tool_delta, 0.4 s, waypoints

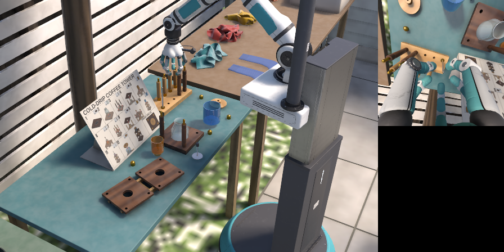R -70 1189 2086, 0 100 0, -94 0 -35, 42, tips 0 -29 146, 28 -9 147, 17 24 146, -17 23 146, -28 -9 146. Base. Camera 1438, 0 59 81, 100 0 0

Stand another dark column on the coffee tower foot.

R394434529500499500501t500500500i500500500m500500500r500500500l500500500 B500500500
